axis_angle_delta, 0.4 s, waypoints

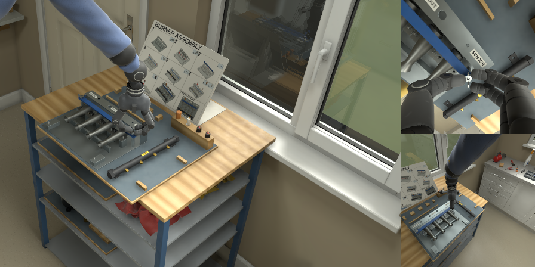R 343 -908 985, 0 0 -100, -4 -100 0, 8, tips 0 -16 159, 15 14 160, -15 15 160. Base. Camera -1074 -880 2131, 77 -15 -62, -10 -99 12

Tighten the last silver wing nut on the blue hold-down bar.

position: 0.0 0.0 0.0; rotation: 0.03 -0.37 -0.93 0.1; gripper: 0.3; thumb: 0.0 -0.2 0.0; index: 0.0 -0.8 0.0; middle: 0.0 -0.7 0.1
base: 0.0 0.0 0.0
